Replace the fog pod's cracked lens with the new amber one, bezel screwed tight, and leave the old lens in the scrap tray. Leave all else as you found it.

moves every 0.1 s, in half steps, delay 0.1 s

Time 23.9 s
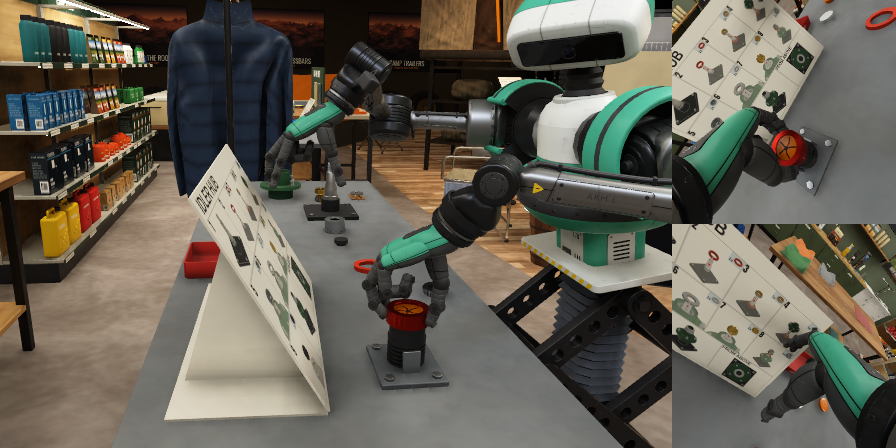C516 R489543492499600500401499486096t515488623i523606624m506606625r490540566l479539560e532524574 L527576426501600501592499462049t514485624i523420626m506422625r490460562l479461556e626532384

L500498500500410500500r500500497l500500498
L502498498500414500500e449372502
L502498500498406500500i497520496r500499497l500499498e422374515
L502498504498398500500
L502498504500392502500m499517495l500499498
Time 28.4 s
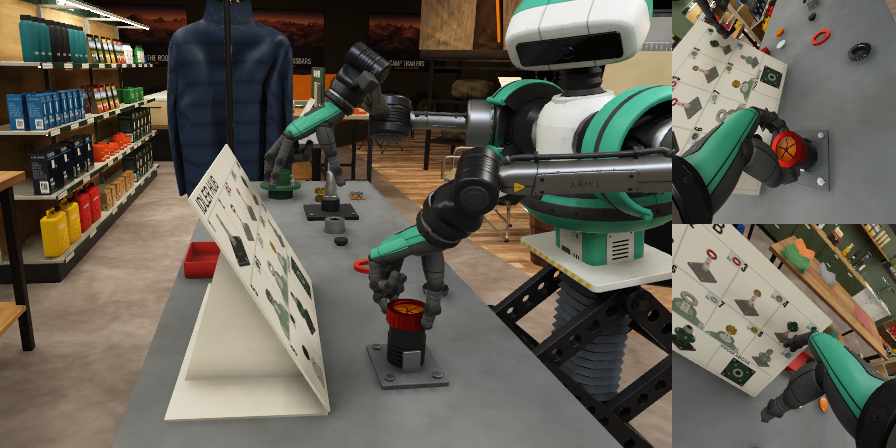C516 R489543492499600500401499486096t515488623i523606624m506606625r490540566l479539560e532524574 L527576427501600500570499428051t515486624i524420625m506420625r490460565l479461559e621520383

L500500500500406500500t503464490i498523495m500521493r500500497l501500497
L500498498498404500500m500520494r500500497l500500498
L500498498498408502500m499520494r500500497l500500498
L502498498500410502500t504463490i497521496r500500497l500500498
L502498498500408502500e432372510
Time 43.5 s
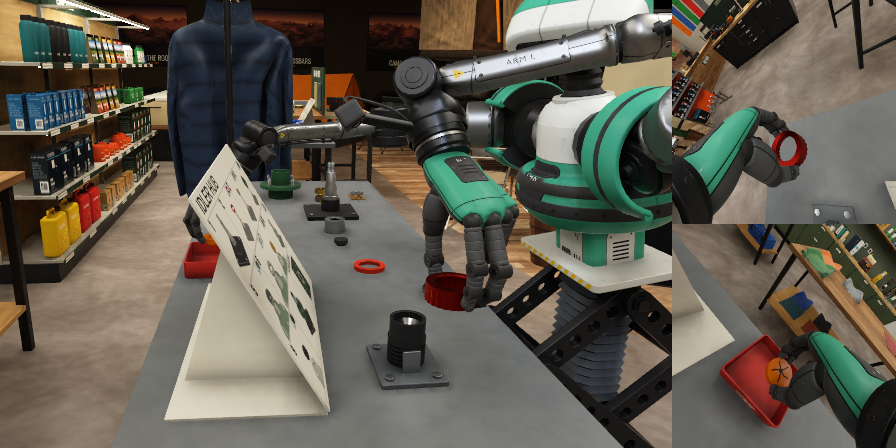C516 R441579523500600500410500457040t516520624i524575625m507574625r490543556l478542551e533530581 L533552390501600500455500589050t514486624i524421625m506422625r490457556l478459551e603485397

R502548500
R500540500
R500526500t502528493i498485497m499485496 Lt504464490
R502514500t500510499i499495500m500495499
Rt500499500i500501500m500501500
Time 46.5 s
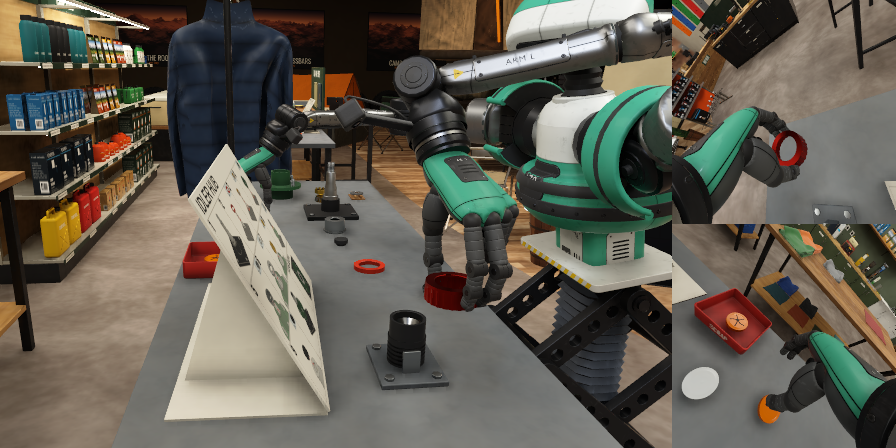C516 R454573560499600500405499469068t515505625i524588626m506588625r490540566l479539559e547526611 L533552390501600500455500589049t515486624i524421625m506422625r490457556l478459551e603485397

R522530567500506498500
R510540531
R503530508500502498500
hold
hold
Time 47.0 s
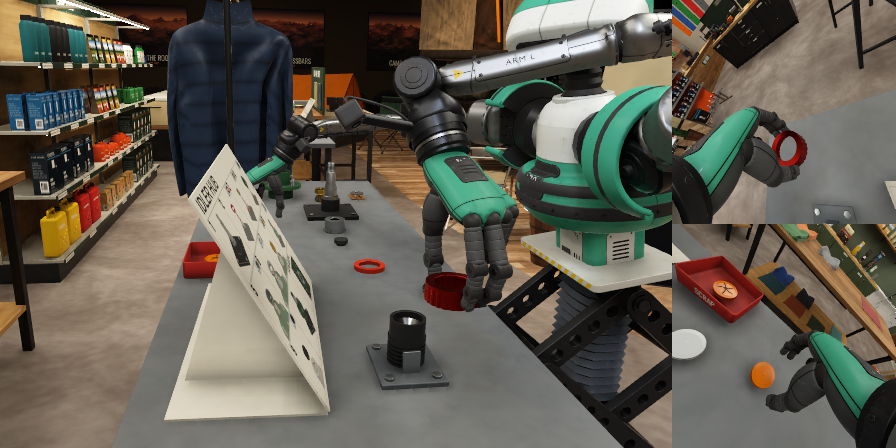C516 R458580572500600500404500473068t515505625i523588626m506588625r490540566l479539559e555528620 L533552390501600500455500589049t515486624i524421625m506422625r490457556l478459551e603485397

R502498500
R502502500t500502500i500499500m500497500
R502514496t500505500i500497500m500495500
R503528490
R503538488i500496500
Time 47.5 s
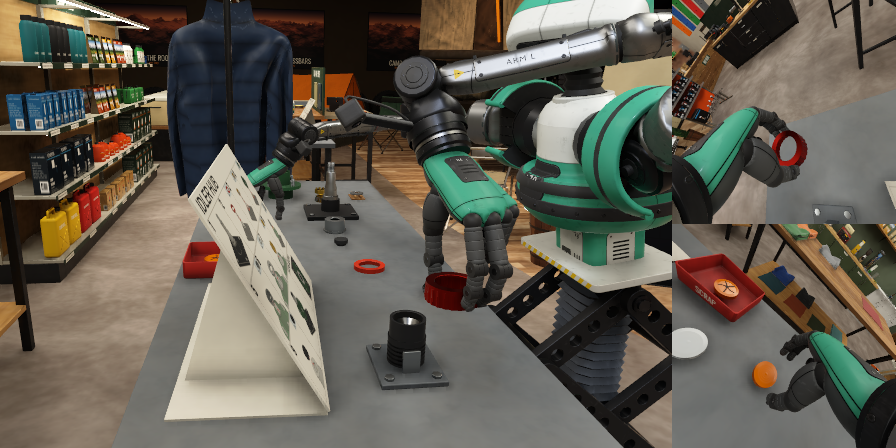C516 R458582572500600500404500474063t515508625i523586626m506585626r490540566l479539559e555529620 L533552390501600500455500589049t515486624i524421625m506422625r490457556l478459551e603485397

R503542490t500505500i500498500m500497500
R500536496t500501500m500500499
R500524500t500504500i500498500m500498500
R502512500t500498500i500499500m500501500
R502504500
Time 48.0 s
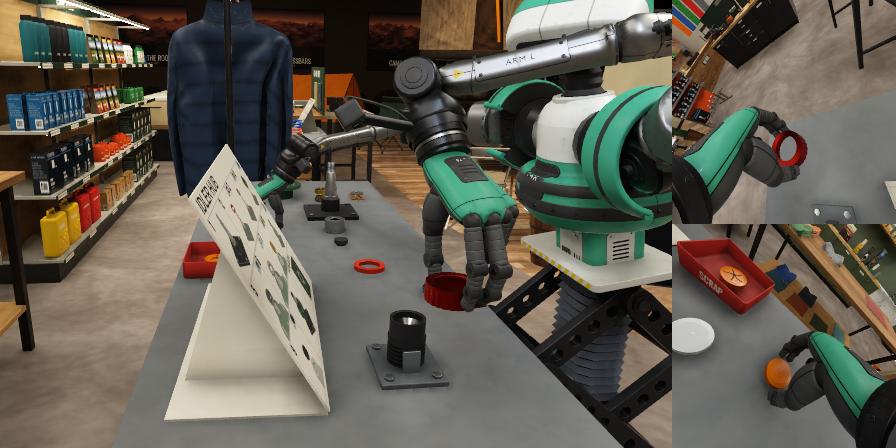C516 R459591570500600500404500474055t515512625i523583626m506582625r490540566l479539559e554532619 L533552390501600500455500589049t515486624i524421625m506422625r490457556l478459551e603485397

Rt500498500i500501500
Rt500503500i500498500m500497500
Rt500509500i500492500m500491500
Rt500512500i500489500m500488500
Rt500511500i500488500m500488500
Rt500500499i500499500m500500499
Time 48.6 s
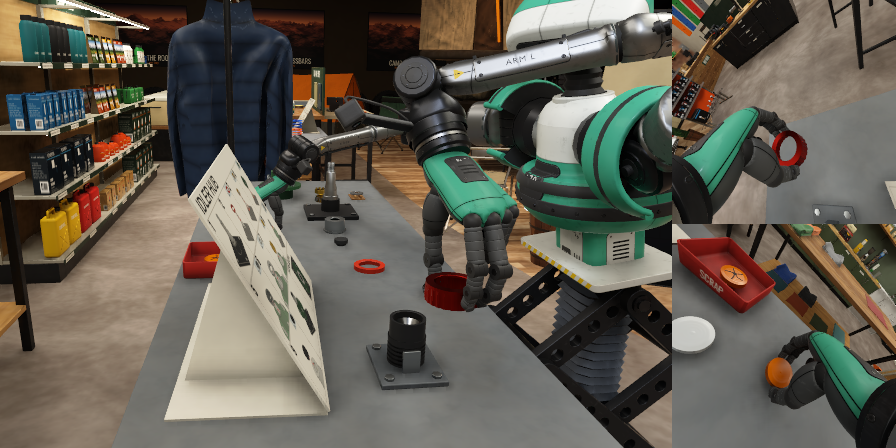C516 R459591570500600500404500474044t515517625i524576626m506575625r490540566l479539559e555532619 L533552390501600500455500589049t515486624i524421625m506422625r490457556l478459551e603485397

Rt501515497i499494498m500496498r500500499l500500499
Rt503530492i499488497m500490496r500500497l500500497
Rt504538488i498482495m499484494l501500497
Rt504535488i498481495m499483494r500500497
Rt504536488i498479495m499481494r500500497l501501497
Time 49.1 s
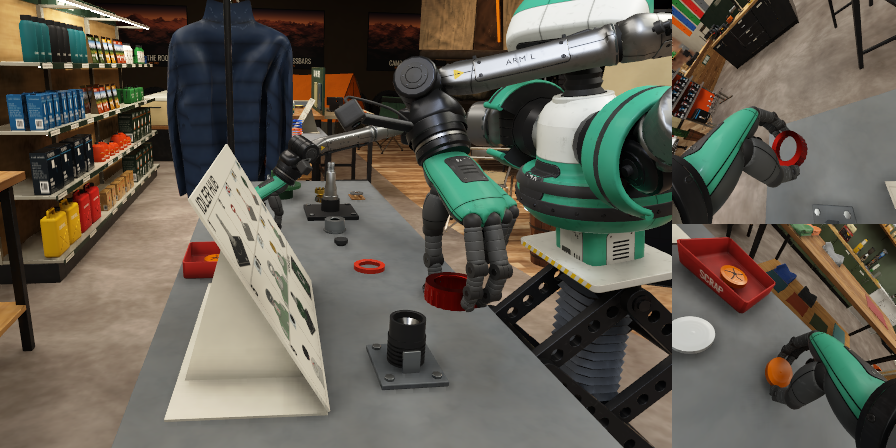C516 R459591570500600500404500474041t515519624i524575626m506574625r490540563l479539557e555532619 L533552390501600500455500589049t515486624i524421625m506422625r490457556l478459551e603485397

Rm500482494
Rr500500497l500500498
Ri497479495r500500497l500500498
R500494500
R500476500
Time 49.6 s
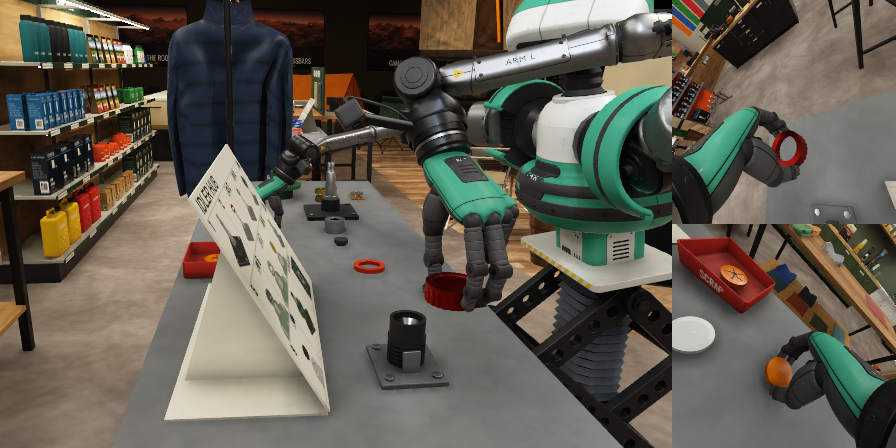C516 R459591570500600500404500474040t515519624i525575625m506573625r490540559l479540553e555532619 L533552390501600500455500589049t515486624i524421625m506422625r490457556l478459551e603485397

R502454496500498500500m500484495r500501498l500501499
R515440474
R531438447500496500500
R546452419500494500500r499501499l500501499
R556474400500494500500e489486491
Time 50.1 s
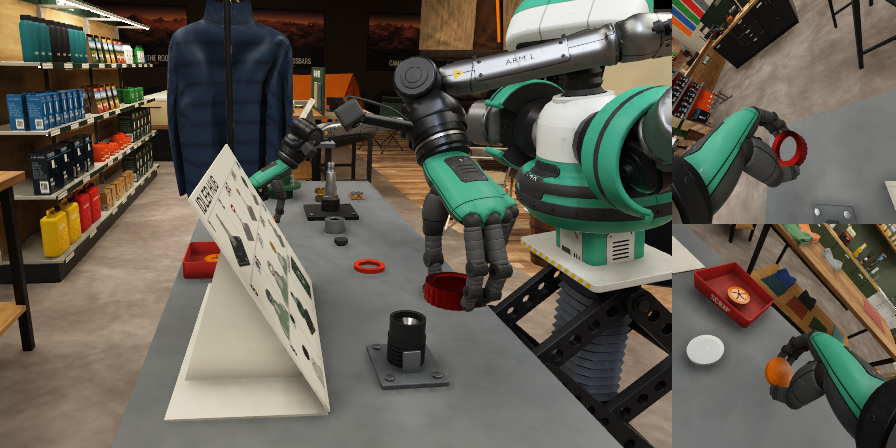C516 R463578562500600500404500471039t515520624i525575625m506572625r490541557l479541552e555528619 L533552390501600500455500589049t515486624i524421625m506422625r490457556l478459551e603485397

R560488390500492500500
R560492390500492500500r500502499
R560492390500492498500
R560492390500492498500
R558490390498492500500
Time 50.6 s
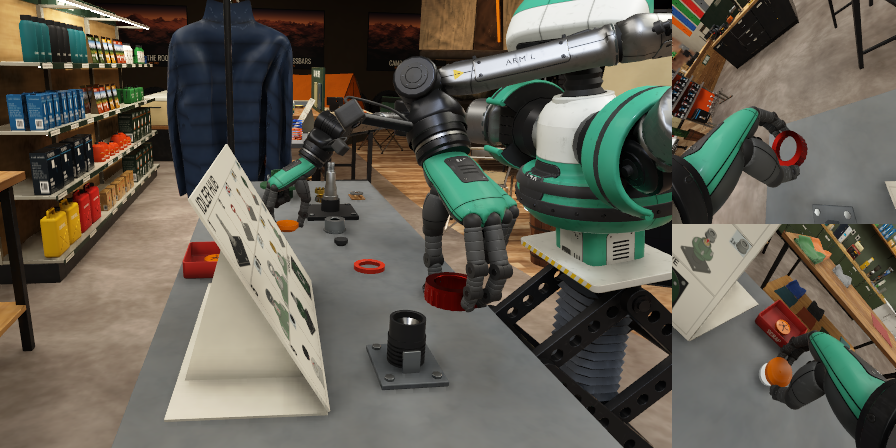C516 R478575535500600500406500465039t515520624i525575626m506572625r490543556l478542551e550527614 L533552390501600500455500589049t515486624i524421625m506422625r490457556l478459551e603485397

R558490388498492500500
R556488388500492500500e458490434
R554488388500492500500
R554488390500492498500
R552486387500492500500
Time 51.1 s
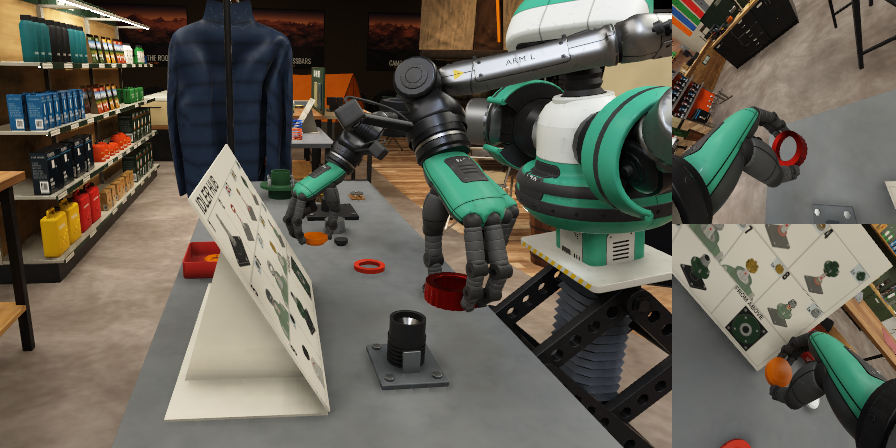C516 R493573505500600500409500459039t515519624i525575626m506572625r490543556l478542551e539526598 L533552390501600500455500589049t515486624i524421625m506422625r490457556l478459551e603485397

R550484387500492500500
R550484387498492500500
R548484387498492500500
R548482387500492500500
R548478387500492500500
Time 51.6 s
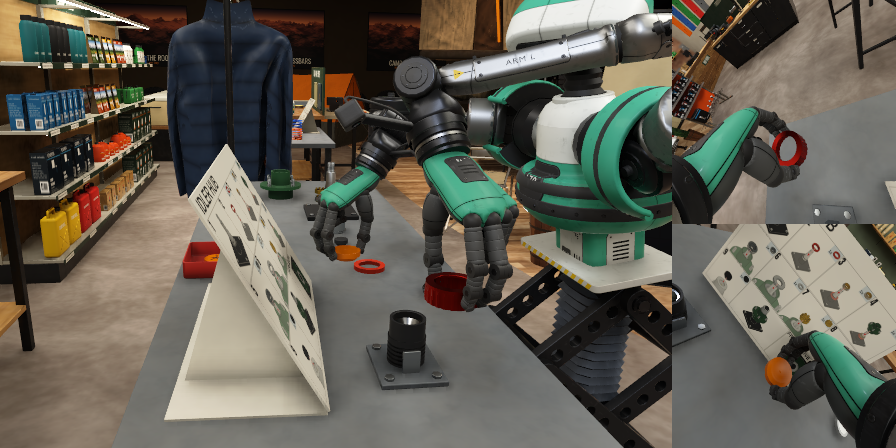C516 R507569474500600500412500452040t515519624i525575626m506573625r490543556l478542551e532524572 L533552390501600500455500589049t515486624i524421625m506422625r490457556l478459551e603485397

R548476387498492502500
R548478387498490502500
R548480389498490500500
R545494393498492500500
R540510404498494502500
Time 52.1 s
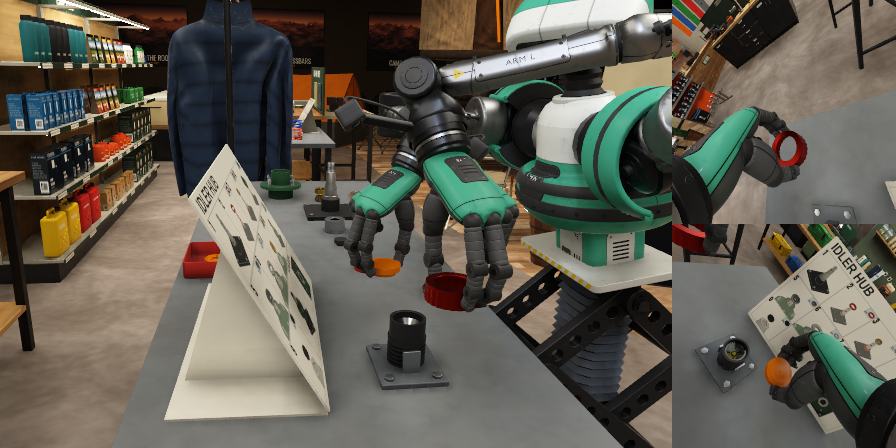C516 R520563443501600500417501445040t515519624i525575626m506573625r490543556l478542551e535520542 L533552390501600500455501589049t515486624i524421625m506422625r490457556l478459551e603485397

R526528437500496502500 Lt504464490i497521495
R512536467
R503526490498498500500
hold
R498500502i496478494
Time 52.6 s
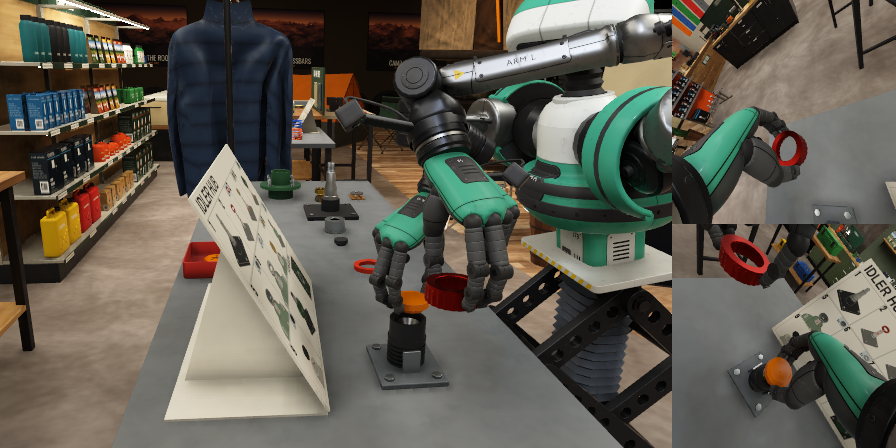C516 R526570427500600500419501442040t515519624i525575626m506573625r490543556l478542551e542522527 L533552390501600500455500589050t516486624i524421625m506422625r490457556l478459551e603485397

hold
R500500500
R498504502
R498508504500502502500
R498508504
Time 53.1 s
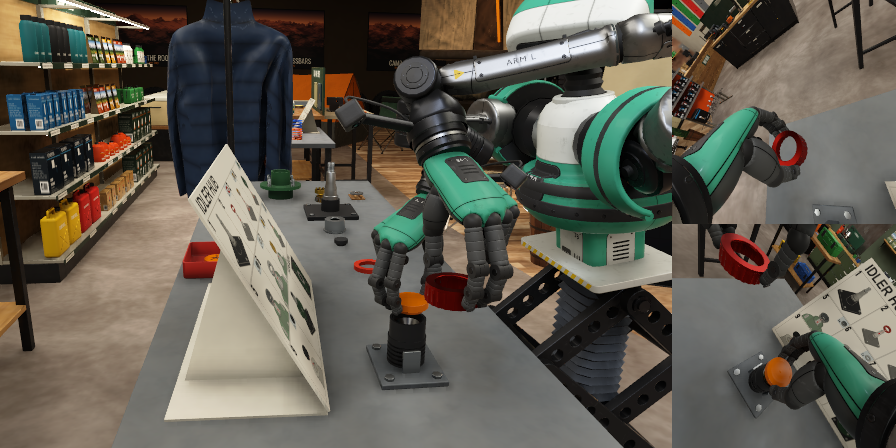C516 R526570427500600500419500442040t516519624i523575625m506573625r490543556l478542551e542523528 L533552390501600500455500589050t516486624i524421625m506422625r490457556l478459551e603485397

R500510502
R500510500
R500510500
R500510500
R502510500
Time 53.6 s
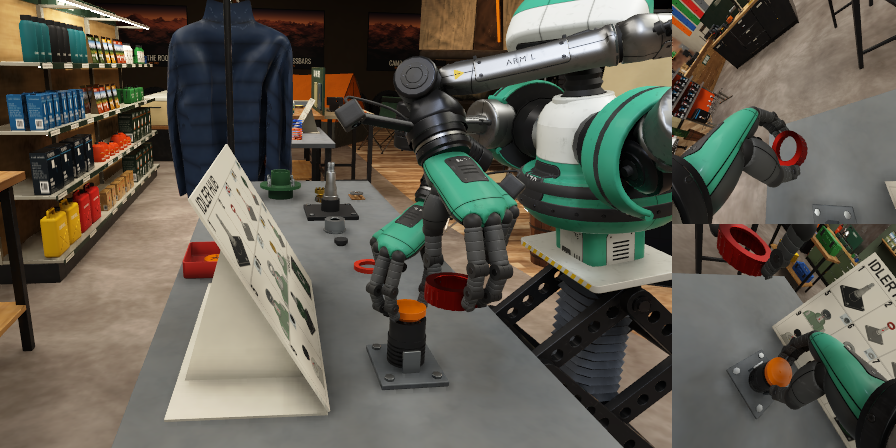C516 R526573428500600500418500442040t516519624i523575625m506573625r490543556l478542551e542524528 L533552390501600500455500589050t516486624i524421625m506422625r490457556l478459551e603485397

R502510500
R500508500
R500498500
Lt502463490m501517496
R500500500
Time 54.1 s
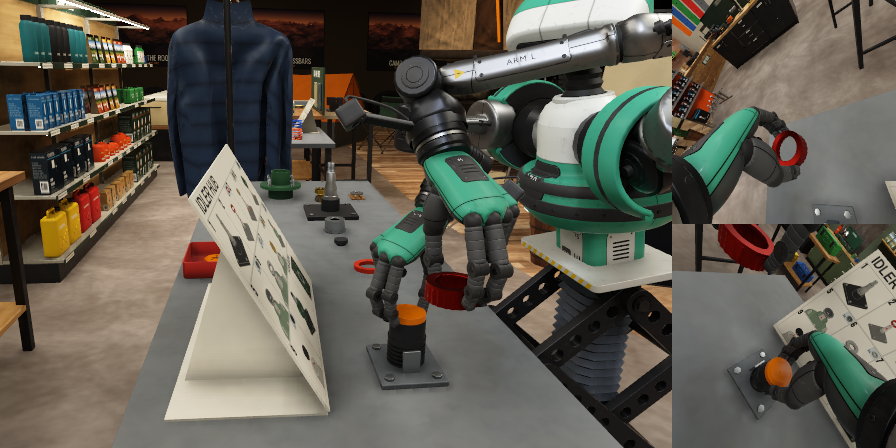C516 R526575428500600500418499442040t516519624i523575625m506573625r490543556l478542551e542524528 L534552390500600500455500589050t516486624i524421625m506422625r490457556l478459551e603485397

hold
hold
hold
R500500500500496500500t502533490i498481495m500485495
R500500500500494500500t500516497i499491499m500493498
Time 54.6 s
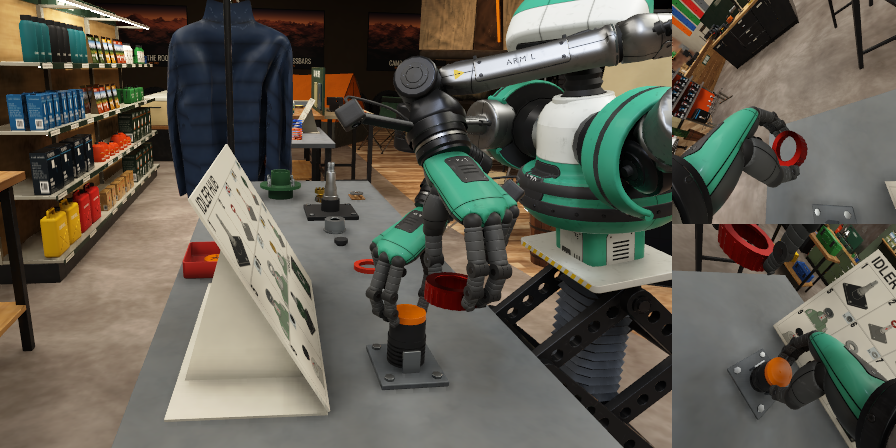C516 R526575428500600500418500442040t516519624i523575625m506573625r490543556l478542551e542524528 L533552390501600500455500589050t515486624i524421625m507422626r490457556l478459551e603485397

R502498500500500500500t500499500i500501500m501500500
R502498500500504500500m500501500 Lt503464491
R500496500t500499500i500502500m500502500
R500492500t500499500i500502500m500502500
R500488500t500497500i500504500m500504500
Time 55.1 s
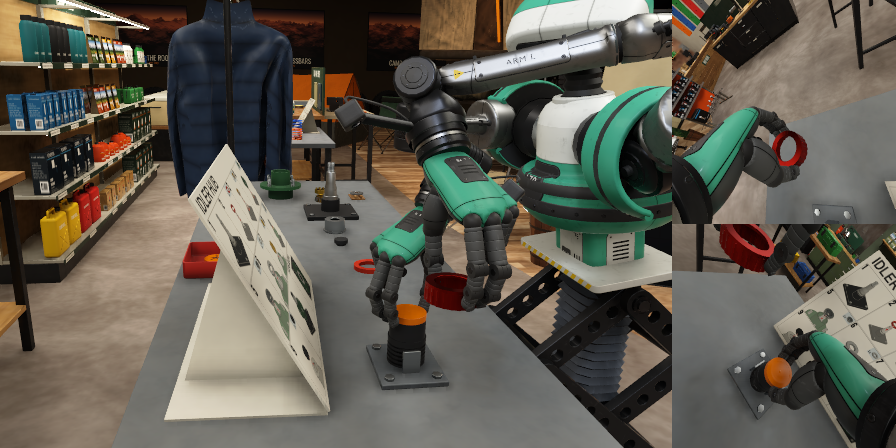C516 R526574428500600500419500442045t516516624i523577626m505575625r490543556l478542551e542524528 L533552390501600500455500589050t515486624i524421625m507422626r490457556l478459551e603485397

R500482502t500491500i500508500m500509500r500498504l500498504 Lt504464491i498520496m500516496
R497466510500498500500i500508500m500509500l500499503
R489454523500494500500i500504500m501506500r500498507l501498506
R472462551500486500500t500499500r500499504
R456474577500480500500r500500504l501499504 L500500504
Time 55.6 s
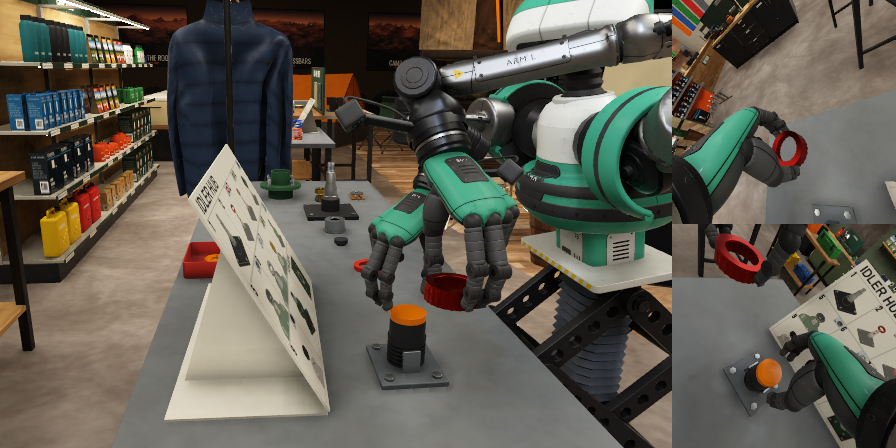C516 R525567430499600500420499440062t515508625i523586626m506585625r490541560l478540555e540521531 L533552390501600500455500589050t515487624i524421625m507423626r490457556l478459551e603485397

R451482593500476498500r500500502 L497502522500498500500
R448486596500474498500r500500502l500500502 L495506544500496500500
R448488598500474498500r500500502 L490512569500496500500t503465491i497519496
R448488596500474500500 L487518589500494500500
R451488591500476500500r500499501 L485520605500494500500
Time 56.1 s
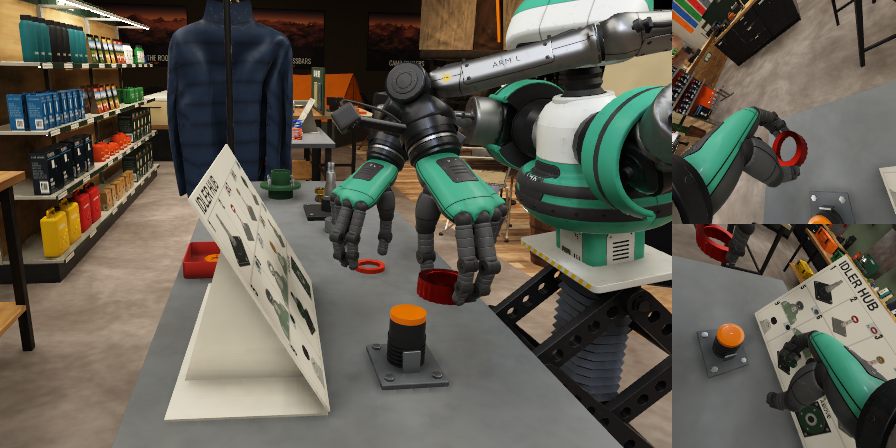C516 R512562454500600500435500424062t515508625i523586626m506585625r490541565l479539559e532521558 L532554399500600500453500588050t515487624i524421625m507423626r490457556l478459551e599483400

R456490581500478498500 L485524609502494500500
R466492562500482498500 L486536599502494500500
R477494542500488500500 L488548579502494500500e443522521
R487496521502494500500 L494550546e460534501
L498546514
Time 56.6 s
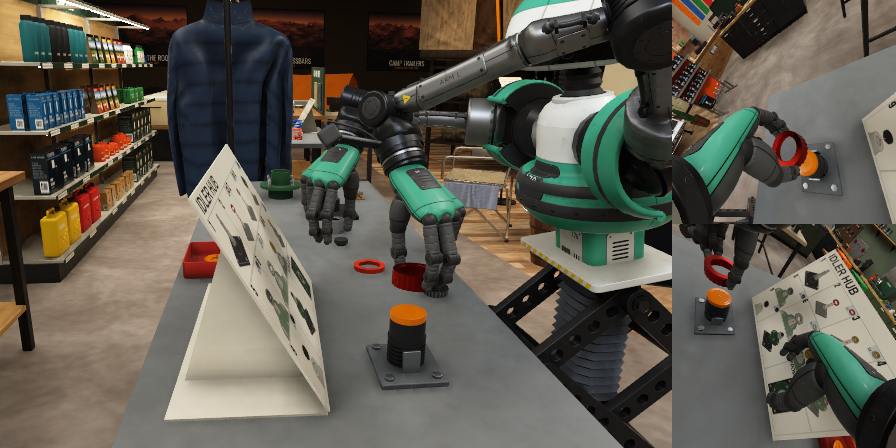C516 R501560473500600499450499413062t515508625i523586626m506585625r490540566l479539560e532523576 L528563425501600499448501585050t515487624i524421625m507423626r490457556l478459551e583482410

L500526502
L500508500
hold
hold
hold
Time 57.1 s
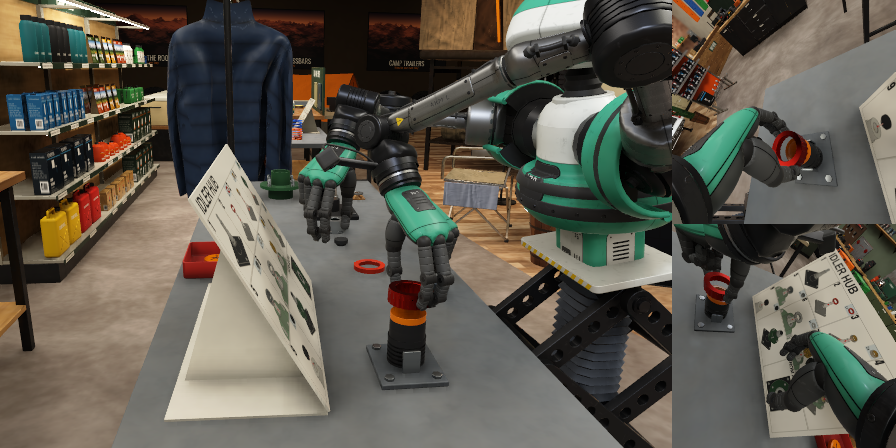C516 R501559474500600500451500413062t515508625i523586626m506585625r490540566l479539560e532523577 L528569427500600500448500585050t515487624i524421625m507423626r490457556l478459551e580485410

L500502496
L500506496e499512490
L500510498e497518488
L500510498e497516490
L500510500e497512494
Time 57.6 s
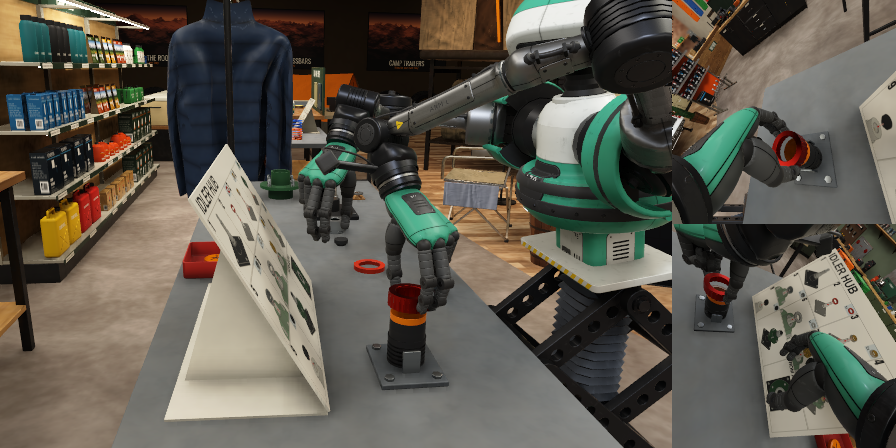C516 R501559474500600500451500413062t515508625i523586626m506585625r490540566l479539560e532523577 L528570427500600500448500585050t515487624i524421625m507423626r490457556l478459551e580487409

L500510500e496508498
L500510500e496506500
L500510500
L500510500
L500512500
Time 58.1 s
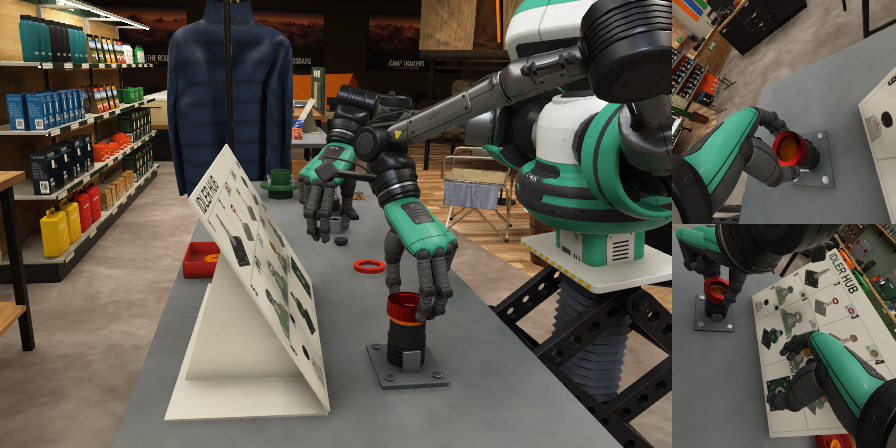C516 R501559474500600500451500413062t515508625i523586626m506585625r490540566l479539560e532523577 L528573427500600500448500585050t515487624i524421625m507423626r490457556l478459551e579490408

L500510500
L500510500t504465491m500516495
L502508500
L500498500
hold
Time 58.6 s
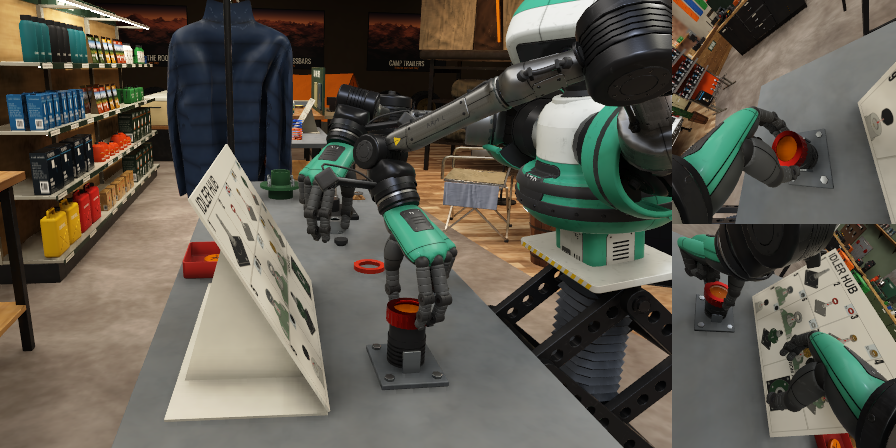C516 R501559474500600500451500413062t515508625i523586626m506585625r490540566l479539560e532523577 L528576427500600500448500585050t515487624i524421625m507423625r490457556l478459551e578490408

L500500500
hold
hold
hold
L500500500500544500500t504463490i497520496
L500500500498588502500
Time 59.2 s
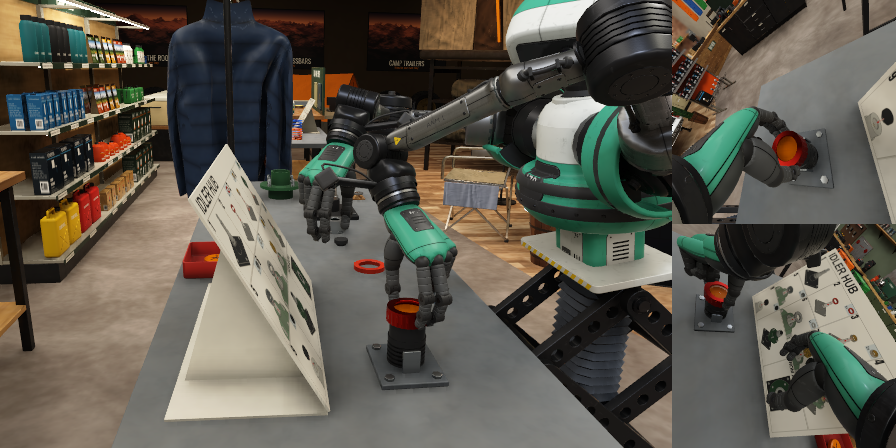C516 R501559474500600500451500413062t515508625i523586626m506585625r490540566l479539560e532523577 L528575427501600500451500587050t516487624i524421625m507423625r490457556l478459551e578490408

L502502500498604502500
L500502500498606500500
L498500500498606500500
L498500500498606500500
L498500498500606500500
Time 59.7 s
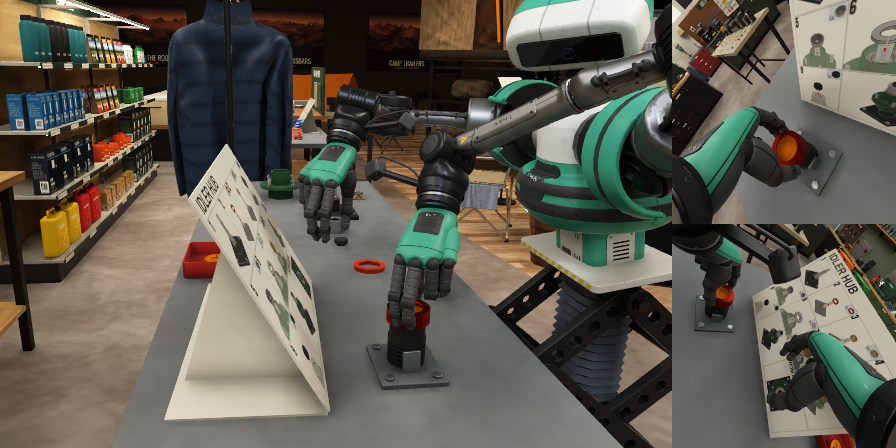C516 R501559474500600500451500413062t515508625i523586626m506585625r490540566l479539560e532523577 L528576426500600500546500589050t517486624i523421625m506423625r490457556l478459551e594490398

L498500498500604500500e612594437
L500500500498590502500
L500500498498576502500t501463490m500516495
L500502500498572500500e561660481
L500502502498576500500e542662499
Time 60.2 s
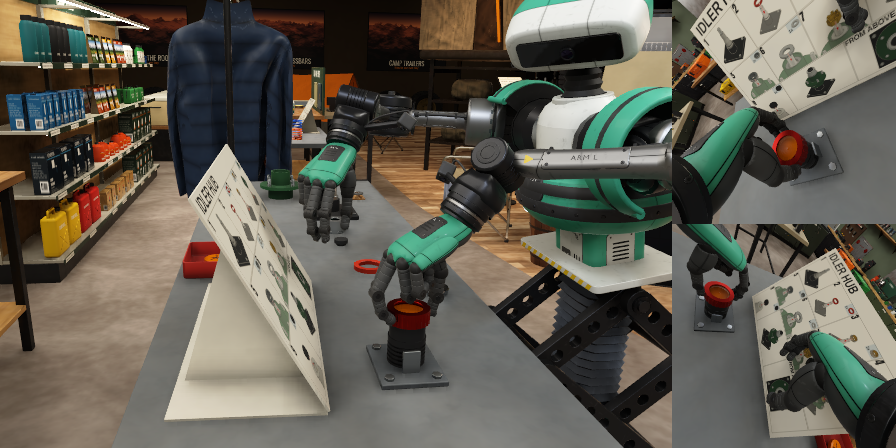C516 R501559474500600500451500413062t515508625i523586626m506585625r490540566l479539560e532523577 L527576426500600500597500523050t517486624i523421625m506423625r490457556l478459551e620514384

L500502502500580500500
L500502500500582500500
L500502502498584500500e494482497
L502502502498584500500
L502502500500584500500e464372496
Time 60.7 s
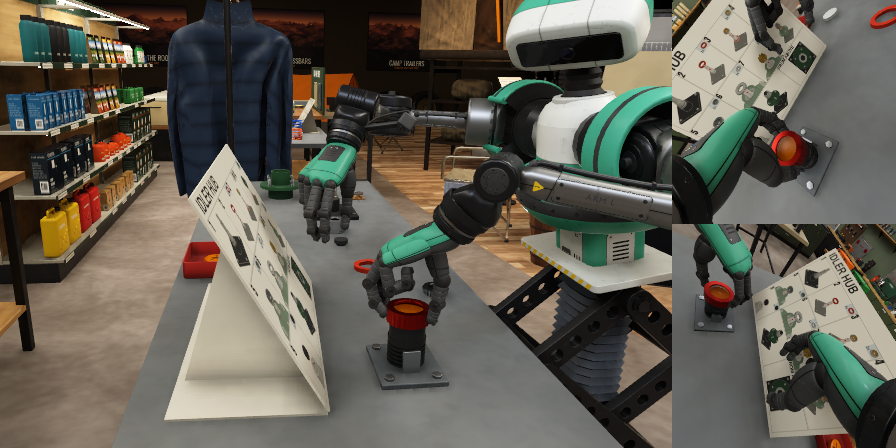C516 R501559474500600500451500413062t515508625i523586626m506585625r490540566l479539560e532523577 L527576427500600499586499449050t515486624i523421625m506422625r490457556l478459551e625534384

L500502500500582500500
L500502502498588500500i498522495m500519494
L500500502500598498500m500519495
L499500506500588498500t501477496i499514498m500512497
L499500506502546500500t500496500i499502500m500502500
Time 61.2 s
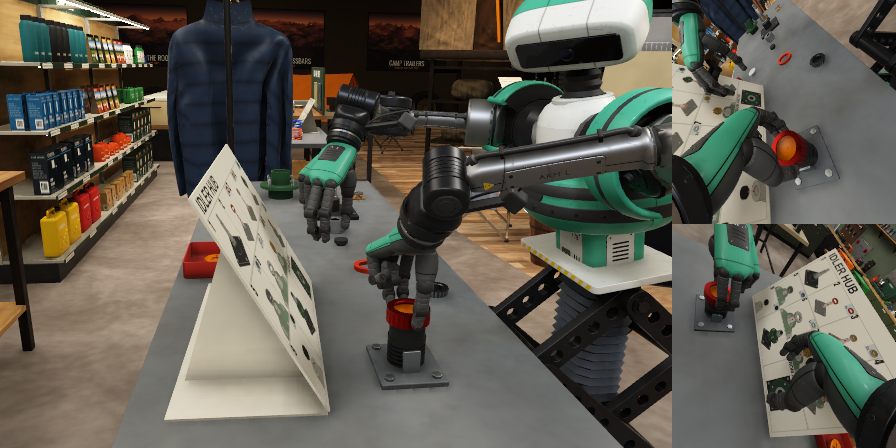C516 R501559474500600500451500413062t515508625i523586626m506585625r490540566l479539560e532523577 L527576427500600499520499402049t515486624i524421625m506422625r490457556l478459551e609507386

L502500502500510500500t499500500i499499500m500498500
L502500502500496500500t499500500i499497500m500497500
L500500502500478500500t499500500i500497500m500497500
L500502498498440498500t500501500i500497500m500497500
L502500496500416498500t501506499i500494500m500494500r500502502l500501502
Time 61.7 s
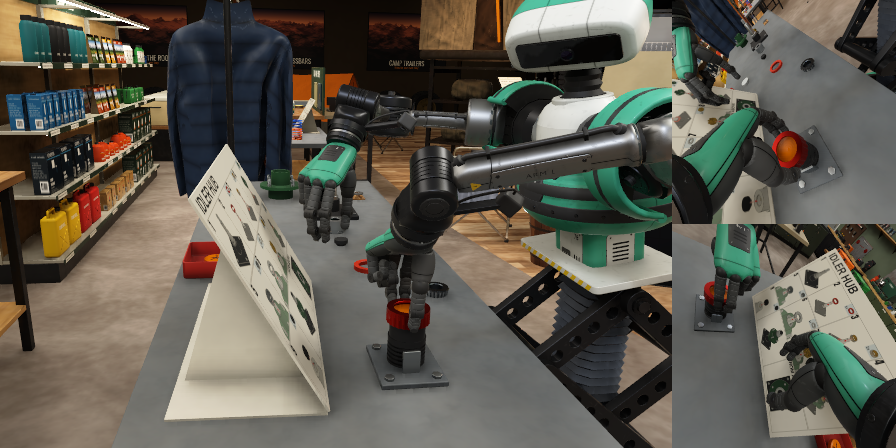C516 R501559474500600500451500413062t515508625i523586626m506585625r490540566l479539560e532523577 L527576427500600500522500403056t514490625i523418625m506419625r490457556l478459551e606506387

L504498497502416502500t501504500i500497500m501496500r500501504l501503503
L504498498500422502500t500501500i500499500r501503505l501502505
L502500502500424500500i500501500r500501506l501501503e547620492
L498500502500424500500t500498500l500500502
L500500496500420500500r500499503l500500502
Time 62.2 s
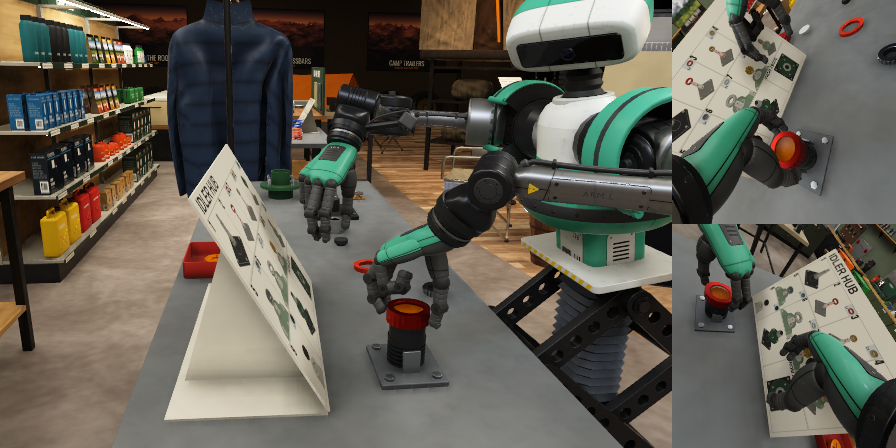C516 R501559474500600500451500413062t515508625i523586626m506585625r490540566l479539560e532523577 L527576427500600500584500445063t515493624i523414625m507415625r490460562l479461556e624526383

L502500496500416500500r500500502
L502500496498410500500r500500502l501500502
L502500498498412500500r500500502
L502498498498418500500l500500502e449352502
L502498498500418500500l500500501
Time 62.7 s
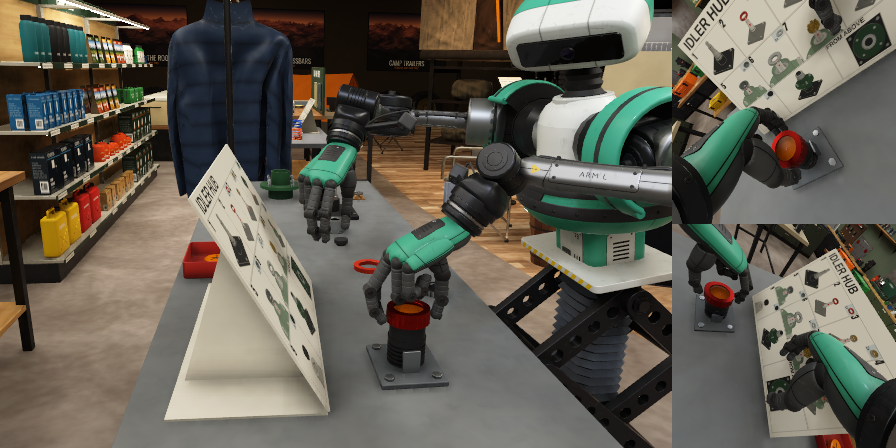C516 R501559474500600500451500413062t515508625i523586626m506585625r490540566l479539560e532523577 L527576426500600500598500522062t515492624i523415625m507415625r490460566l479461559e623525383

L502500504502410500500
L502500504502402500500
L502500504500400500500
L502500504500400500500
L502498502502398500500
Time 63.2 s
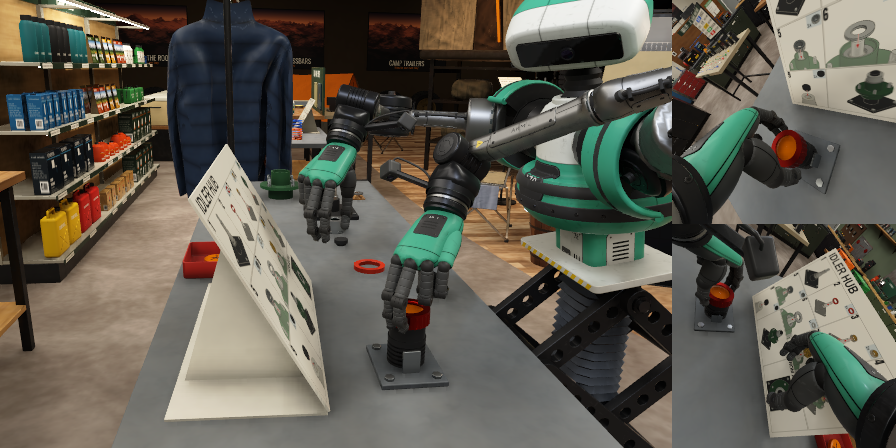C516 R501559474500600500451500413062t515508625i523586626m506585625r490540566l479539560e532523577 L528576427500600500546500589062t515492624i523415625m507415625r490460566l479461559e599494394

L502498502502398498500
L500500502502398498500
L500500502502412498500t500496500i501504500m500504500e452512526
L500498502502452498500t500490500i501510500m500510500
L502498498500502500500t500488500i500512500m500512500
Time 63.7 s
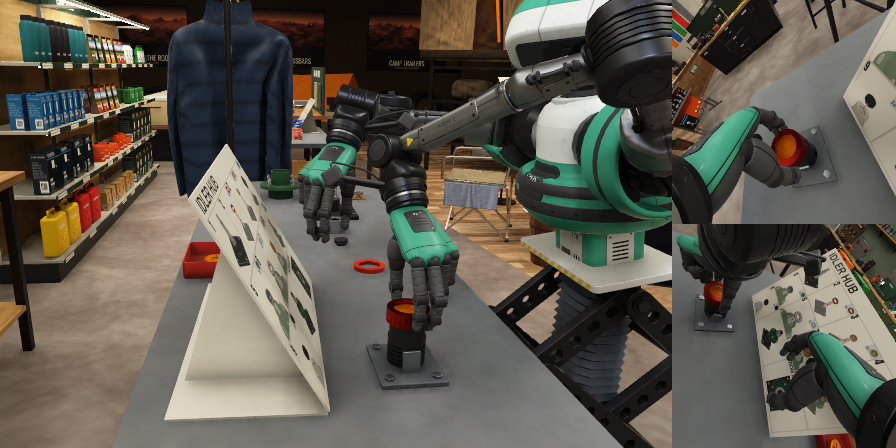C516 R501559474500600500451500413062t515508625i523586626m506585625r490540566l479539560e532523577 L528576427500600500462500592058t515490624i524417625m507417625r490460566l479461559e580491406

L502498498500556500500t500496500i499502500m500501499
L500498498500594500500t501482497i499507499m500506497r500500498l500499498
L498500498500610500500t502468493i498514498m499512496r500500497l501500497
L498498498500612500500t502464490i499517497m499516495r500500497l501499497
L498498496498610500500t503462489i499521496m500519495r500500497l501499498
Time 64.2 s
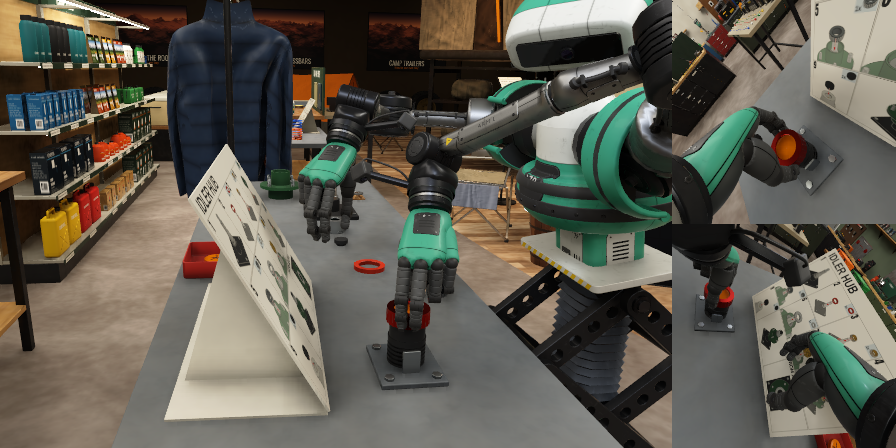C516 R501559474500600500451500413062t515508625i523586626m506585625r490540566l479539560e532523577 L528576427501600500529500596050t515485624i523419625m506420625r490460564l479461557e589491400

L498498496498608502500r500500497l501500498
L498498498500600500500r500500497l500500498
L498498498500594500500r500500497l500500498e604624454
L498498500498590502500
L496498502498586502500r500499497l500499498e560656491
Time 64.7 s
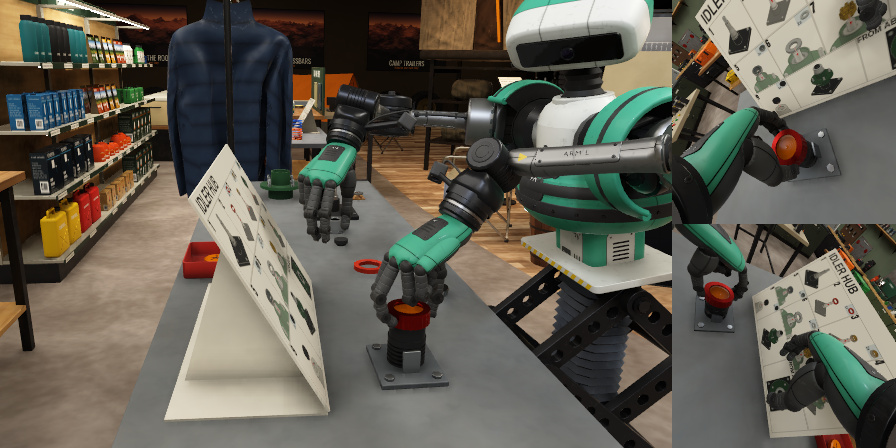C516 R501559474500600500451500413062t515508625i523586626m506585625r490540566l479539560e532523577 L528576426501600501595499531049t515485624i525420625m506421625r490460560l479460554e617511384

L498498502500588500500e536614504
L498500502500594500500
L500500504498598500500t505462489r499499498l500499499
L500500504500596500500
L500500502500592500500e456382499
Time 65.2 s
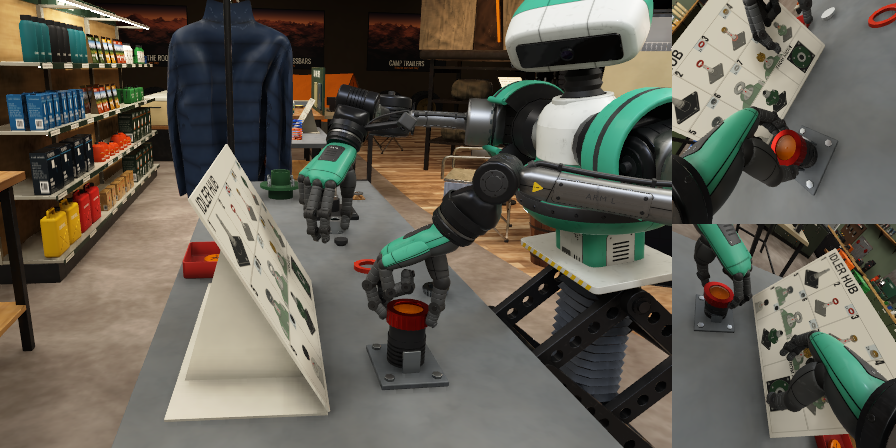C516 R501559474500600500451500413062t515508625i523586626m506585625r490540566l479539560e532523577 L527576427501600500585499447050t513485624i525420625m506421625r490458557l478459552e625532383

L500498502500590502500
L501498506500596500500
L501498506502584500500
L501498508502548500500
hold
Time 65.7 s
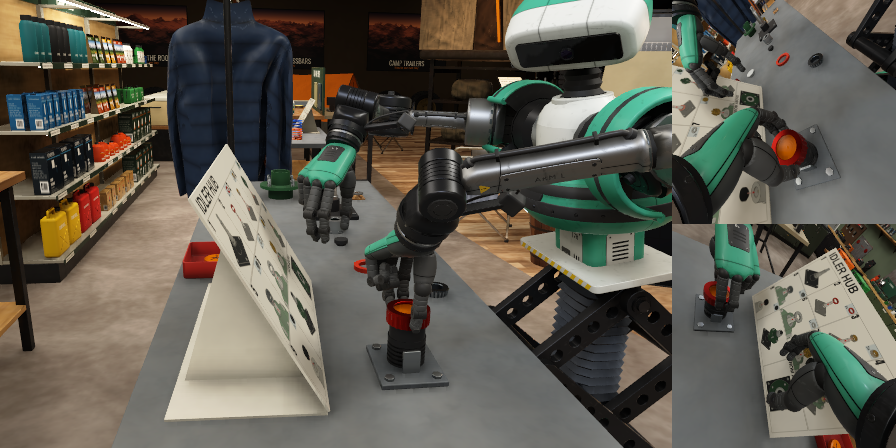C516 R500560474500600500451500413062t515508625i523586626m506585625r490540566l479539560e532523577 L526576427500600500522500403049t515485625i525420625m506422625r490458556l478458551e609508386

hold
hold
L502498504500498500500t502476496i498512499m500510498r500499500
L502498502500494500500t500496500i500502500m500502500r500499500
L502498502500492500500t500501500i500499500m500499500r500501500
L502498500500486500500i500498500m500498500r500501500
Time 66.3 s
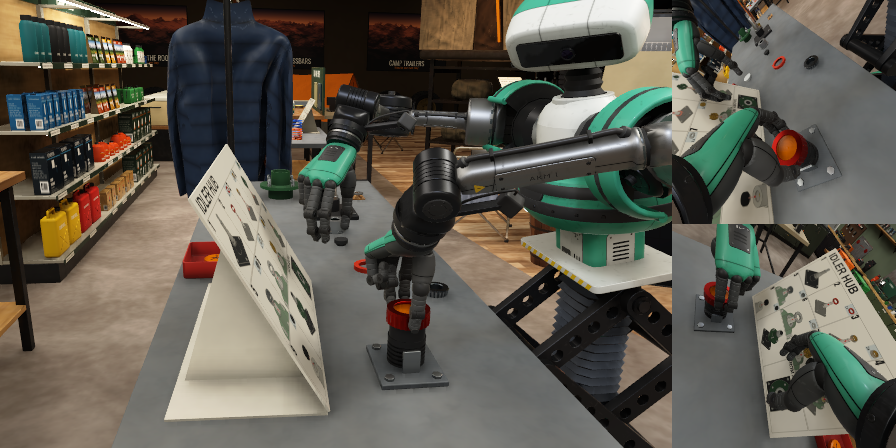C516 R501559474500600500451500413062t515508625i523586626m506585625r490540566l479539560e532523577 L526576427500600500522500402051t515487625i525420625m506422625r490458556l478458551e607507387

L502500498500456500500t501500500i500497500m500498500
L504500497500422500500t501501500i500497500m500497500
L504498497502410500500t501507499i500494500m500494500r500501502l500501502
L504498500502414500500t500505500i499496500m500495500r500501504l501502503
L502500502500416500500t499502500l501502506e542628501
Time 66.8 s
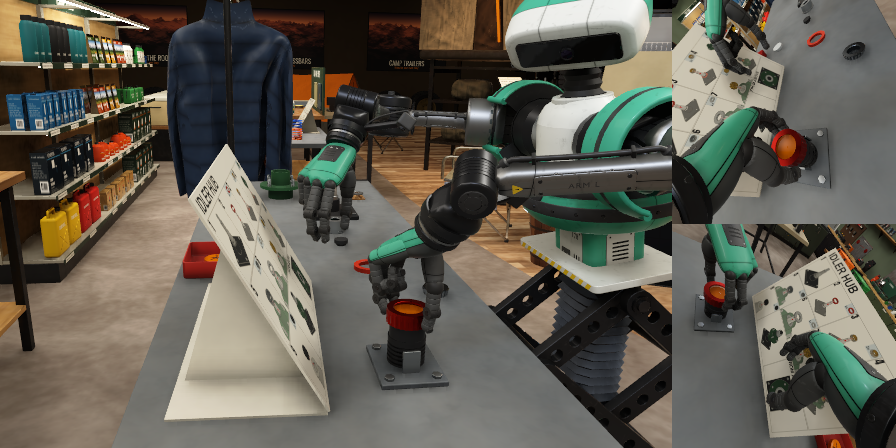C516 R501559474500600500451500413062t515508625i523586626m506585625r490540566l479539560e532523577 L527576426500600500566499425060t516491625i525415625m506417625r490459557l478459552e620517383

L498500500500408500500t499498500i499501500m500501500r500500506
L500500496500402500500i499502500m500501500l500500503e509534505
L502498498498406500500r500500504l500500502
L502498498498414500500i500501500l500500502e469378490
L504500497498416500500r500500502e445346503
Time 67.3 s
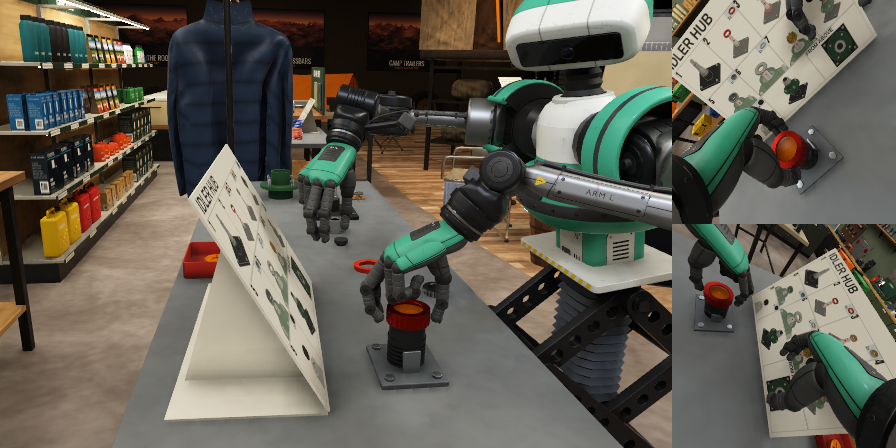C516 R501559474500600500451500413062t515508625i523586626m506585625r490540566l479539560e532523577 L527576426500600500600500508062t515492624i523415625m506415625r490460565l478461558e623525383

L504500500500408500500r500500501e419356522
L501498506502402500500
L499500506502398500500
L500498504502394500500
L502500504500390500500
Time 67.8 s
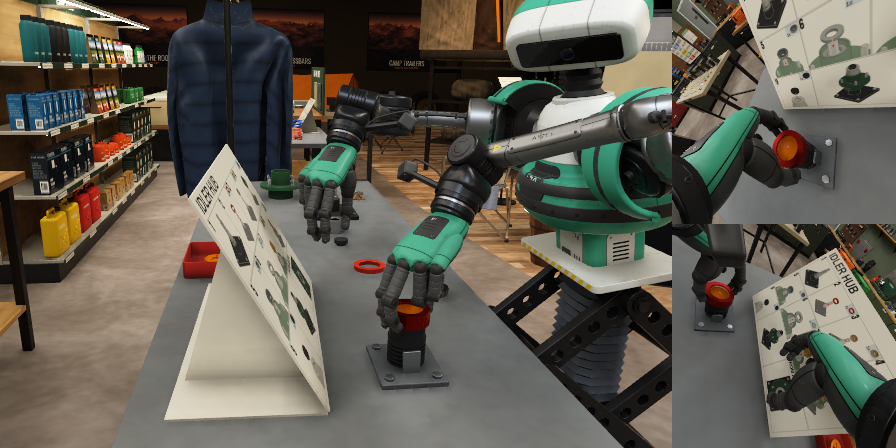C516 R501559474500600500451500413062t515508625i523586626m506585625r490540566l479539560e532523577 L528576426500600500564500577062t515491624i524415625m506415625r490460566l478461559e603497391

L502500504500388500500
L502498504502390498500e424500545
L502498502502398498500t500497500i500503500m500503500
L502500500502438498500t500491500i500508500m500508500
L502500500502488498500t500488500i500512500m500512500
